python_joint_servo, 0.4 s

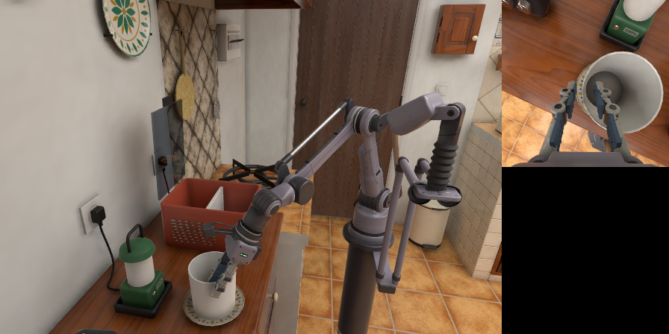R joints -53 26 114 -16 64 33, 406 448 120, 46 20 -87, 40 -92 0, 29. Camera 202 1024 674, 19 -90 -39, -98 -21 0
arm.servo_j([-0.933, 0.455, 1.998, -0.281, 1.125, 0.581])
arm.gripper.move(0.029)

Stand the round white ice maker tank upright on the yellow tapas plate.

arm.servo_j([-0.933, 0.442, 1.967, -0.281, 1.125, 0.581])
arm.gripper.move(0.030)
